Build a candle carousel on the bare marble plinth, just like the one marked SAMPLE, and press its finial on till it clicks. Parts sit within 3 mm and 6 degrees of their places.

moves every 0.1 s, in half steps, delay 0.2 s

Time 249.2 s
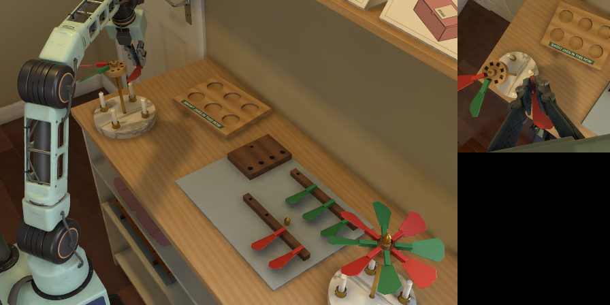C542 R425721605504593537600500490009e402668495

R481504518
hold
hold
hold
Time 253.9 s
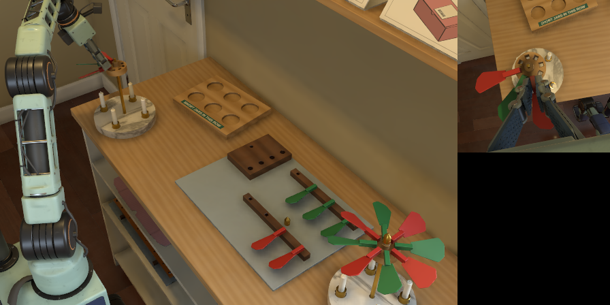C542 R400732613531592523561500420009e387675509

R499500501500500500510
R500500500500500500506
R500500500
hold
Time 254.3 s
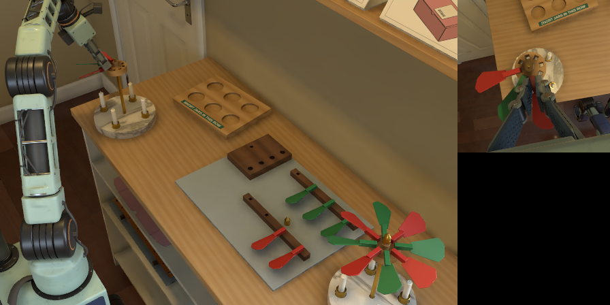C542 R399732613531592523561500421012e387675509

hold
hold
hold
R500484500
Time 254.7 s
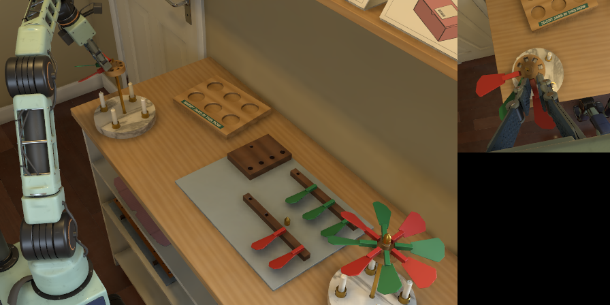C542 R399732613531592523561500421015e387675509

R501468499500500500507
R504462496
R514468492
R540472478
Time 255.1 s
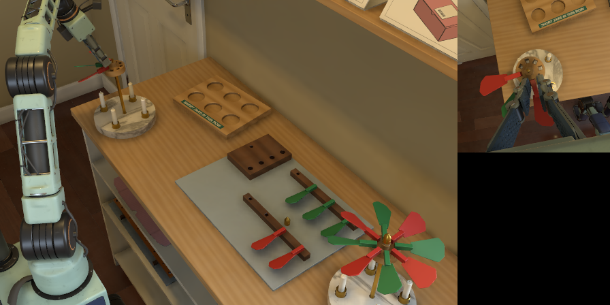C542 R400726612530592524561500421022e388675510

R564476463501502499500
R582484452
R589492448
R594500445500500497500
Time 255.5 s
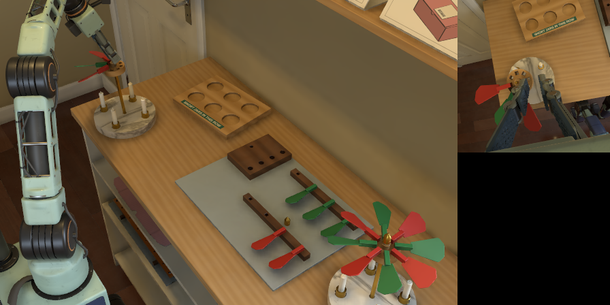C542 R415721604531592524560500420022e391670502

R593506447
R592514448501502499500
R592520448503502497500
R594522445
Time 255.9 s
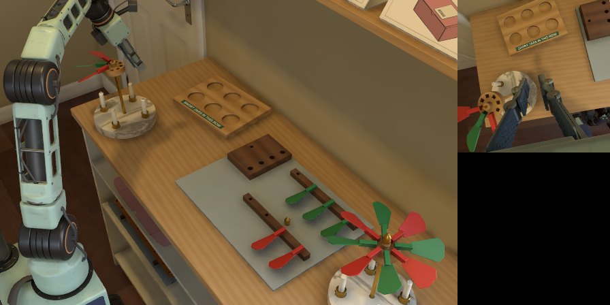C542 R433723594533591525560500420022e396666490

R590524447500500497500
R592528448500502497500
R589530448501502496500
R590532447
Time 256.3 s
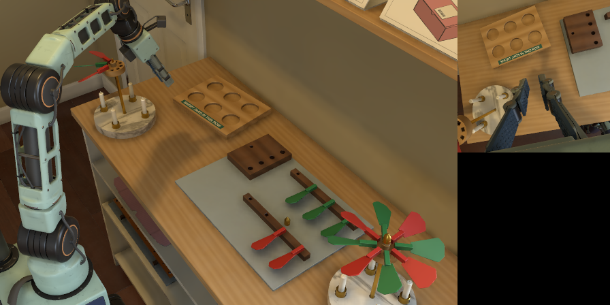C542 R453728583535590526559500420022e398664482

R587532449503500497500
R590532449
R592534448501502496500
R589534451501502496500
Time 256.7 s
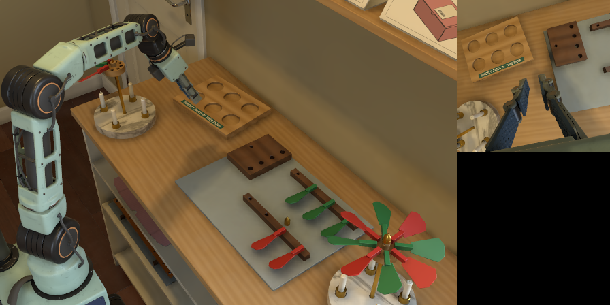C542 R476736570537589527559500419022e400663479

R586534451
R589534448503500497500
R589534448504502496500
R590534447
